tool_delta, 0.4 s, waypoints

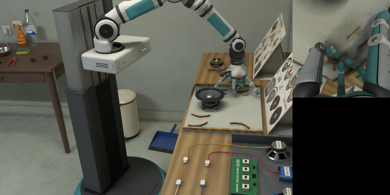R 388 840 1659, 0 100 0, 41 0 91, 19, tips 0 -18 133, 109 -36 132, 10 14 133, -10 14 133, -112 -37 129. Base. Camera 863, -4 45 89, 100 9 0

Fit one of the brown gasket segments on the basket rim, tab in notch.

R500500516500500500484t500509500i504499496m495493500r505493500l499500500 B499500500
